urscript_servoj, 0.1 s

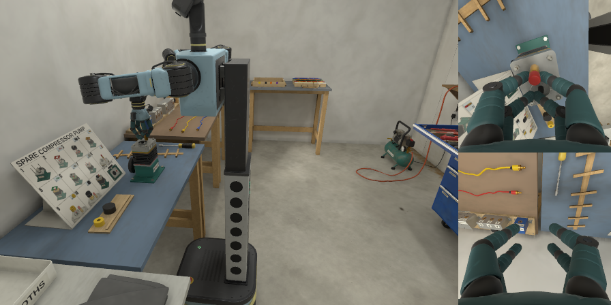R joints 80 106 -77 138 75 -80 -56, 369 -410 326, 32 -19 -93, 2 98 -19, 44, tips 19 -30 131, 19 30 131, -19 30 131, -19 -30 131. L joints 85 13 -101 106 -98 80 -103, 351 -30 206, 0 0 -100, -96 30 0, 10, tips 19 13 130, 19 -14 131, -19 -6 130, -19 4 130. Torso joints 824. Base. Camera -204 1111 667, 11 -90 -42, -99 -12 0
servoj([1.3910, 1.8464, -1.3360, 2.4097, 1.3044, -1.4033, -0.9811]) # right
rq_move(155) # right
set_thumb([0.019, -0.030, 0.131]) # right
set_index([0.019, 0.030, 0.131]) # right
set_middle([-0.019, 0.030, 0.131]) # right
set_ring([-0.019, -0.030, 0.131]) # right
servoj([1.4843, 0.2258, -1.7569, 1.8523, -1.7156, 1.4006, -1.7946]) # left
rq_move(231) # left
set_thumb([0.019, 0.013, 0.130]) # left
set_index([0.019, -0.014, 0.131]) # left
set_middle([-0.019, -0.006, 0.130]) # left
set_ring([-0.019, 0.004, 0.130]) # left
set_torso([0.824])
set_base([0.000, 0.000, 0.0000])

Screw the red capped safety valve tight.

set_thumb([0.019, -0.031, 0.131]) # right
servoj([1.4838, 0.2245, -1.7559, 1.8514, -1.7137, 1.3996, -1.7973]) # left
rq_move(217) # left
set_thumb([0.019, 0.017, 0.130]) # left
set_index([0.019, -0.017, 0.131]) # left
set_middle([-0.019, -0.010, 0.130]) # left
set_ring([-0.019, 0.008, 0.130]) # left
set_base([0.000, 0.000, -0.0004])
